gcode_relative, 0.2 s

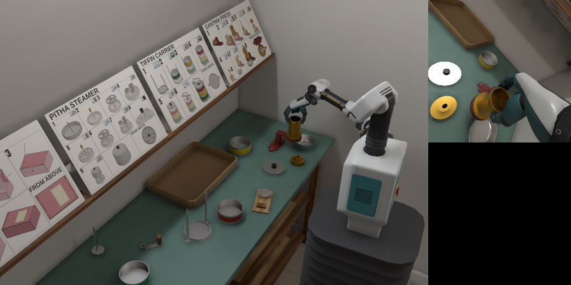R 451 -629 178, -1 0 -100, 98 18 -1, 51, tips 13 14 124, 23 80 125, 6 79 125, -10 41 58, -21 40 52. Base. Camera -123 1372 1457, 38 -73 -57, -89 -46 0

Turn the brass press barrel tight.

G91 G1 X-0.3 Y0.0 Z-0.3 A0.1 B0.0 C-14.4 S36.4
